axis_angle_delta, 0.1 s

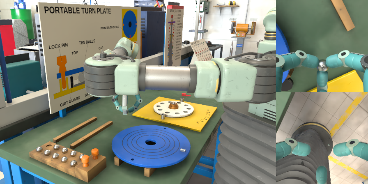R 342 -314 169, 0 0 -100, -83 -56 0, 40, tips 0 -28 133, 24 14 133, -24 13 133. L 457 353 62, 0 0 -100, 90 45 0, 14, tips 0 16 132, 13 -7 132, -13 -7 132. Base. Camera -299 743 424, 82 -48 -31, -50 -87 1

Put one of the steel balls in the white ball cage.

right position: 0.0 0.0 0.0; rotation: 0.94 -0.33 0.07 0.1; gripper: 4.0; thumb: 0.0 -0.1 -0.1; index: 0.0 0.0 0.0; middle: 0.0 0.0 0.0
left position: 0.5 -7.3 0.0; rotation: -0.98 0.14 -0.11 0.3; gripper: 0.0; thumb: 0.0 -0.4 -0.2; index: -0.6 0.3 -0.4; middle: 0.6 0.3 -0.4
base: 0.0 0.0 0.0
